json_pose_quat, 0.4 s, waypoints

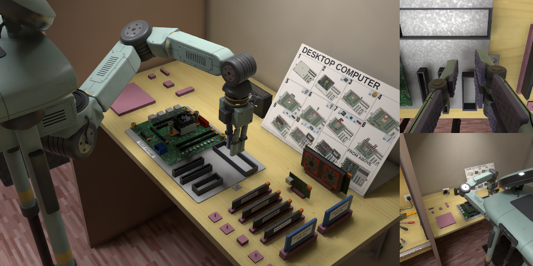R 615 -208 956, 0 0 -100, -1 -100 0, 20. Base. Camera -71 -976 1761, 48 65 -60, 80 -59 0
{"arm": {"position": [0.615, -0.208, 0.956], "rotation": [0.002, -1.000, 0.005, 0.001], "gripper": 0.020}, "base": [0.000, 0.000, 0.000]}

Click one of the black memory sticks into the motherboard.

{"arm": {"position": [0.584, -0.314, 0.940], "rotation": [-0.001, -1.000, 0.005, 0.001]}}
